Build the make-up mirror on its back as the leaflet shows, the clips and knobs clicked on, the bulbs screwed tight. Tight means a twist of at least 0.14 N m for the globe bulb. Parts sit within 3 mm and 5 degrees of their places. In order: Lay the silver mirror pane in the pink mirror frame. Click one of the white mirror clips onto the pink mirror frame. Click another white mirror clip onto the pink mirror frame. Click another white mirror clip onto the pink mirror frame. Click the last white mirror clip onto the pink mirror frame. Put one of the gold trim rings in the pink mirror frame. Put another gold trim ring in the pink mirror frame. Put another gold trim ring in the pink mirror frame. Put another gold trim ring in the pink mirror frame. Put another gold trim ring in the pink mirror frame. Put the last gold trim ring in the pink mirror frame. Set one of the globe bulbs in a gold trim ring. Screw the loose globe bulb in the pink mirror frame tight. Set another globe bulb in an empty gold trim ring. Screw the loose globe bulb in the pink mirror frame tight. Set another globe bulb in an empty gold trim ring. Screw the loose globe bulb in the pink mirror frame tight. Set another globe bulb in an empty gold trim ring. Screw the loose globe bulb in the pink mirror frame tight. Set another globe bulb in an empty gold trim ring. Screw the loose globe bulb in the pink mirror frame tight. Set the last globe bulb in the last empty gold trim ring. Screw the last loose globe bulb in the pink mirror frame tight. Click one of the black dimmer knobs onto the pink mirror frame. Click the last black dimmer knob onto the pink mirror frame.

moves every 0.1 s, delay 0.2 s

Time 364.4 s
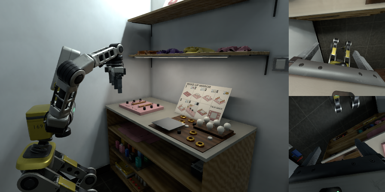C513 R464543472500600500466500594110e428514415 L439546552500600500534500406110e375513576

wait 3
R500501500e501496497 L500501500e499495502
Re501492496 Le499492504
Re501490495 Le499490505
Re501490495 Le499490505
Re502489494 Le499488505
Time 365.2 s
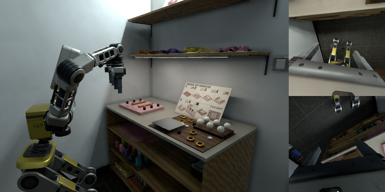C513 R464543472500600500466500594110e428512414 L439546552500600500534500406110e374511576

Re503487494 Le499486505
Re503485494 Le499485506
Re503484494 Le499484506
Re503484494 Le500483506
